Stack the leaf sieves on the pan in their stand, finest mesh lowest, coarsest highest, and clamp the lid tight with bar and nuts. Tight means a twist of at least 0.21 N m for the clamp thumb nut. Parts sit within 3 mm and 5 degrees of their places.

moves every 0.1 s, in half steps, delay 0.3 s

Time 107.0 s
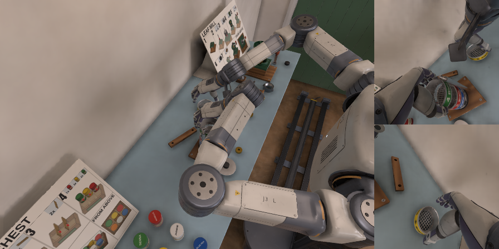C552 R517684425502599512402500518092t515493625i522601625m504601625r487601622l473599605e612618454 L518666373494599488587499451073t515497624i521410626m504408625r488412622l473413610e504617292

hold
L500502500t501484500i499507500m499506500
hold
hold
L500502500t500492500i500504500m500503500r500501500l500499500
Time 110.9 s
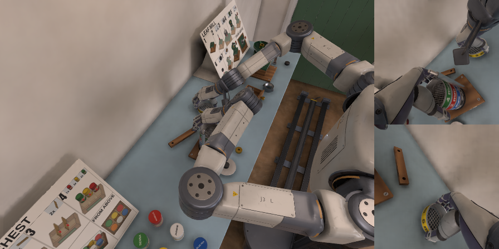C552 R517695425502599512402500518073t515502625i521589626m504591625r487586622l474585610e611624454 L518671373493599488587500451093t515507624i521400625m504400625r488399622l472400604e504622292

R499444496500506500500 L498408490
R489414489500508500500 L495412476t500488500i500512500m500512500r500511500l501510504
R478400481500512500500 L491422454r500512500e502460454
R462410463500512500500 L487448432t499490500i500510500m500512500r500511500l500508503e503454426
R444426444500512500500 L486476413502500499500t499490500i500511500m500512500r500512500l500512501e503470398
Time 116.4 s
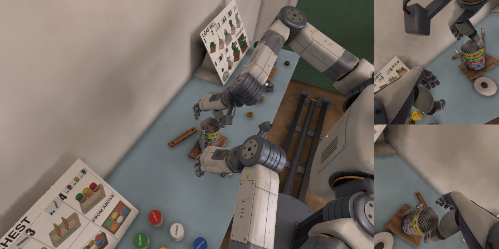C552 R517654371505599509411500545085t515497625i521596626m504597626r487597621l473593608e583596427 L517650321501600499586499448040t515481624i521426625m504426625r488425622l473423609e518619230

R540550587496484501500t500508500i500495500m500495500r500495500l499499499e582540573 L540566564497506497500
R551556577496486501500t500508500i500495500m500495500r500496500 L542568559
R560558567496486500500t500500499m500498499l500499500 L541570551
R566558560498486501500t501505499i500493499m500495499 L530566533
R570560559498486501500t500503500i500498500m500499500 L515556518
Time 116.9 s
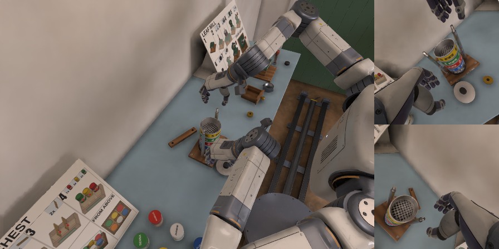C552 R523650393502600506404500528050t515512625i521578626m504578626r487577621l473578609e602601445 L527671341504600496582495443040t515481624i521426625m504426625r488425622l473423609e506624254

R573558551496488500500t501510499i500496499m500498500 L507532506
R579558544496488500500t500502500i500502500m500501500 L503512501
R584556534498486501500 L500502500
R589556526496486501500
R591556514496486501500 L500500500
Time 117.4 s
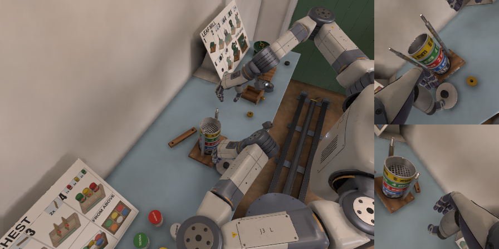C552 R541666409501600503401501516038t515520624i521572625m504574625r487575622l473577609e629614459 L534686349504600496582494443040t515481624i521426625m504426625r488425622l473423609e504634268

R585556504497488499500
R564556499497492499500
R536552499498494501500
R517536500
R506516500
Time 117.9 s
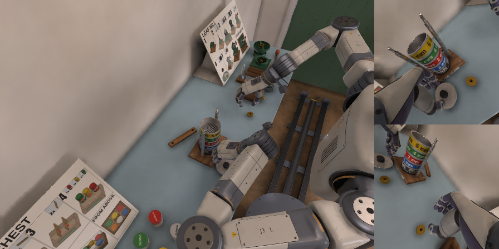C552 R565682415500600501400500503039t515520624i521574625m504575625r487575622l473577609e659625460 L534687349504600496582495443040t515481624i521426625m504426625r488425622l473423609e504634268

hold
hold
hold
L500520500
L500538500e501518497
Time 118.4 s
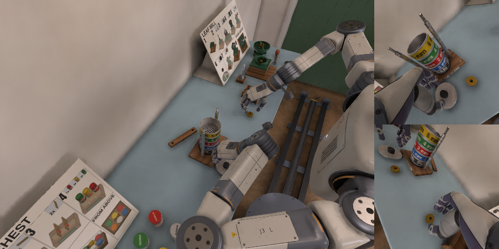C552 R570690415499600500400499500039t515520624i521574625m504575625r487575622l473577609e665627458 L534687349504600496582495443040t515481624i521426625m504426625r488425622l473423609e504634269

L500540500e501518497
L500532500e501518497
L500522500e501514497
L500510500e499502498
hold
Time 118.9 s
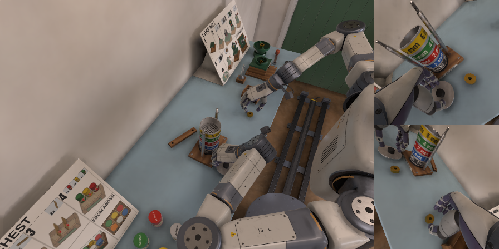C552 R570690415500600500400500500039t515520624i521574625m504575625r487575622l473577609e665627458 L534693349504600496582495443040t515481624i521426625m504426625r488425622l473423609e504637268

hold
Lt500494500i500506500m500505500r500506500l500506500
Lt500488500i500512500m500511500r500512500l500512500
Lt500489500i500512500m500511500r500513500l500512500
Lt500490500i500511500m500511500r500511500l500511500
Lt500495500i500505500m500504500l500505500
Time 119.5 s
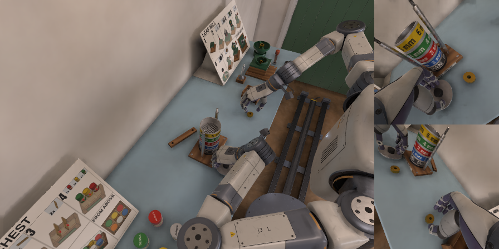C552 R570690415500600500400500500039t515520624i521574625m504575625r487575622l473577609e665627458 L534696349504600496582495443040t515481624i521426625m504426625r488426622l473423609e504638268

Lt500496499i500502499m500500499l500503500
Lt501486495i499506497m500502498
Lt502477491i499511495m500505497
Lt503477491i499513495m500507497
Lt502481493i499513496m501508498r500501500l500502500
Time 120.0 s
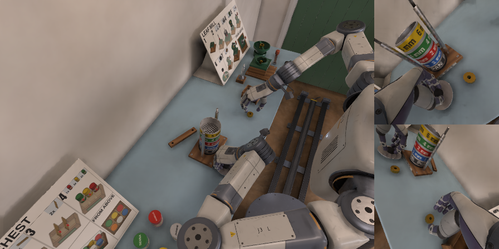C552 R570690415500600500400500500039t515520624i521574625m504575625r487575622l473577609e665627458 L534695349504600496582495443018t515471625i521439626m504437626r488442622l472439609e504638268

Lt501486496i499511497m501507498
hold
hold
L500468500t501484495
L500434500
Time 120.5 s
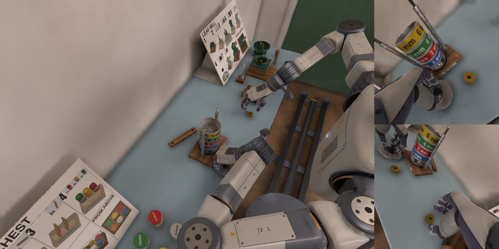C552 R570690415500600500400500500039t515520624i521574625m504575625r487575622l473577609e665627458 L534696349504600496582495443015t515468624i521438625m504436625r488443622l472441609e504638268

L501408502t502483494
L501396502t502484495e495436504
L504390505t502482493i499511496
L506392510t502479492i499513495m500508497
L511396522t502477491i499514495e500434528
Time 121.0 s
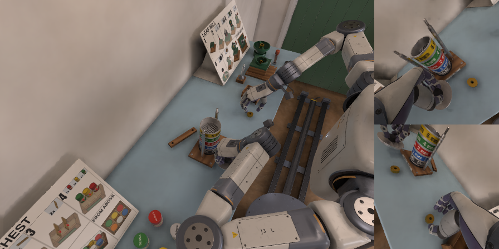C552 R570690415500600500400500500039t515520624i521574625m504575625r487575622l473577609e665627458 L534683349504600497582495443016t515468624i521439625m504436625r488443622l472442609e503632269

L511402534500498500500e505434545
L500430560500494500500m501509497e506452564
Re497494503 L482460580500492500500
L448474576500492500500
L421480556500492500500
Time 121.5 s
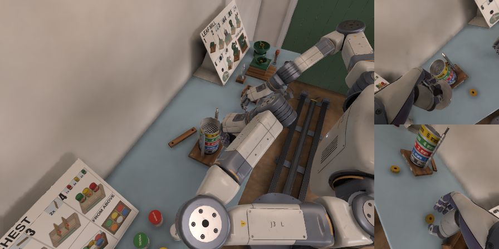C552 R570690415500600500400500500039t515520624i521574625m504575625r487575622l473577609e665627458 L536653355504600497582495444015t515467624i521439625m503436625r488443622l472442609e504614275

L422496537502494499500
L440508523503496501500
L466510513501496502500
L488504507
Lt502482494i500513496
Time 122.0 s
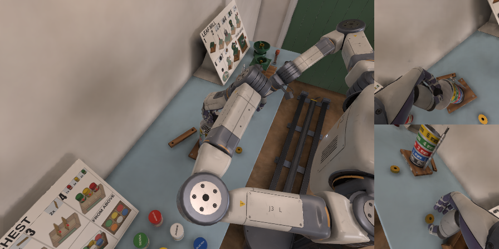C552 R570690415500600500400500500039t515520624i521574625m504575625r487575622l473577609e665626459 L523647370505600497586494449015t515467624i521439625m504436626r488443622l472442609e504611285

Lt501486496i500510497m500507497
hold
hold
L502520499502500506500
L504536499502500512500
